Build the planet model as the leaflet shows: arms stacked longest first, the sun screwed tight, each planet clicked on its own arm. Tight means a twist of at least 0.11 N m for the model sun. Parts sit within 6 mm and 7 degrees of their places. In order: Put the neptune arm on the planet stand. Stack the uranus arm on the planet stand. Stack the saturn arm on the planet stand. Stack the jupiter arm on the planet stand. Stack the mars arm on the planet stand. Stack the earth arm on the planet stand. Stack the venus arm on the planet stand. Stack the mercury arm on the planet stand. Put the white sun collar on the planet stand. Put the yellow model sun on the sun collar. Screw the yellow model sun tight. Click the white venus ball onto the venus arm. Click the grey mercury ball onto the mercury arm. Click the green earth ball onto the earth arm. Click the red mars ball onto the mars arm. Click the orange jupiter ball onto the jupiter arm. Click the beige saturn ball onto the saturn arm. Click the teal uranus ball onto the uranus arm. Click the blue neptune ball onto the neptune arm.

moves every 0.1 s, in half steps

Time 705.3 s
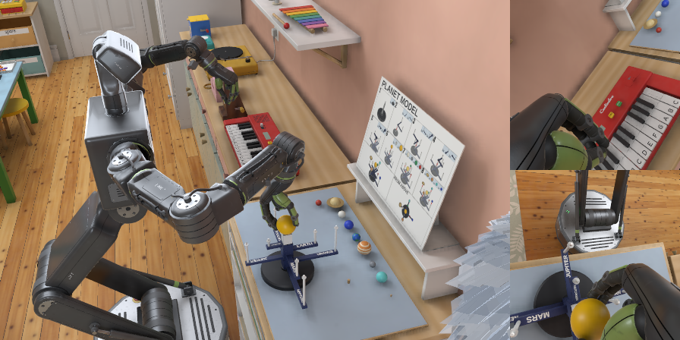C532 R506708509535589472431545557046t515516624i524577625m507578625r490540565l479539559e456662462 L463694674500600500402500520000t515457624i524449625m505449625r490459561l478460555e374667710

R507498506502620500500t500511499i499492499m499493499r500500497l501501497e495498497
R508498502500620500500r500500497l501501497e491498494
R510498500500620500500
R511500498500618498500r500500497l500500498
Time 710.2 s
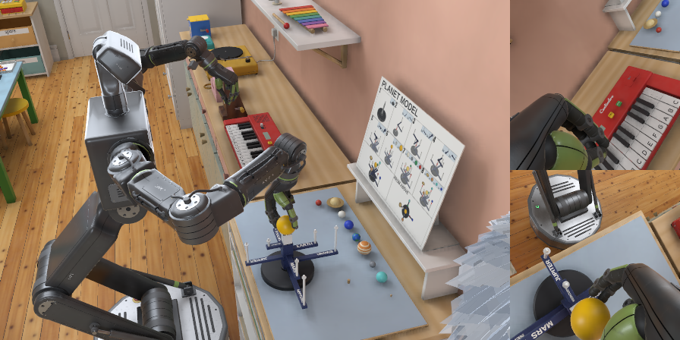C532 R506708509531589468440545566060t515510624i524584625m506584625r490540566l478539559e455663462 L463694674500600500402500520000t515457624i524449625m505449625r490459561l478460555e374667710

R493498492500382500500
R496498491500382500500
R498498489500382500500
R500500490500384500500
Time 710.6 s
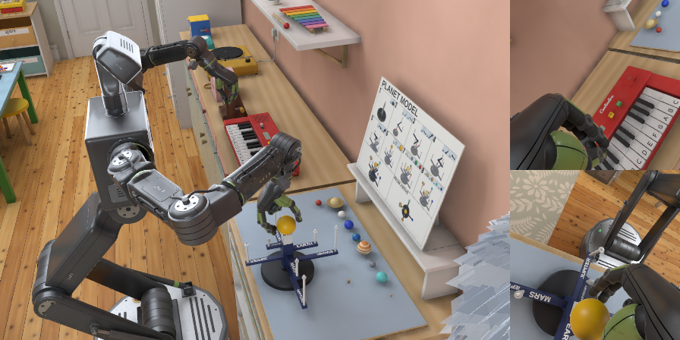C532 R505708509545589504411546496060t515510624i524584625m506584625r490540566l478539559e454663461 L463694674500600500402500520000t515457624i524449625m505449625r490459561l478460555e374667710

R502498492500400500500e491496494
R501498494500422500500
R501498496498456500500
hold
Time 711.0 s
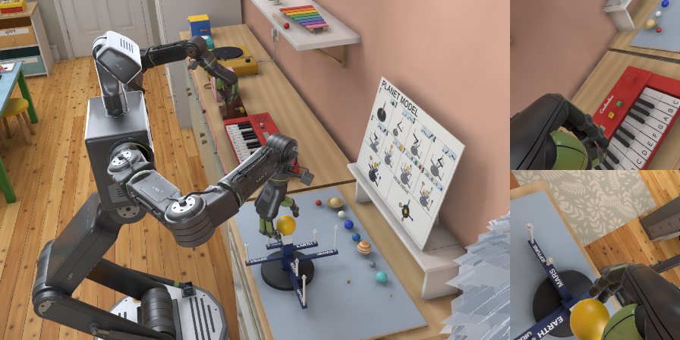C532 R505708508537589527427546449060t515510624i524584625m506584625r490540566l478539559e453663460 L463694674500600500402500520000t515457624i524449625m505449625r490459561l478460555e374667710

R500498500500498500500
hold
hold
R498500502500506500500t500506500i499495500m500495500
